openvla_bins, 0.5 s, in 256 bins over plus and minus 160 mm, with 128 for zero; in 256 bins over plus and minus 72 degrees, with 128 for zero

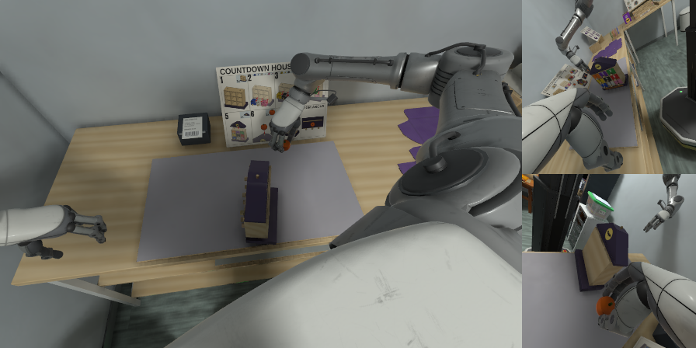R 77 -99 791, 0 56 83, -71 58 -39, 30, tips 15 26 134, 26 72 135, 7 73 135, -11 45 61. L -394 154 521, 0 57 82, -85 44 -30, 68, tips 12 -9 134, 26 -93 136, 7 -93 136, -11 -44 71. Base. Head -33 55. Camera 758, 0 -57 -82

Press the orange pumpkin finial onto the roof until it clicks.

94 149 29 128 108 98 38 128 128 128 128 128 128 128 128 128 128 128 128 128 128 128 128 128 128 168 128 128 128 128 128 128 128 128 128 128 128 128 128 128 128 128 128
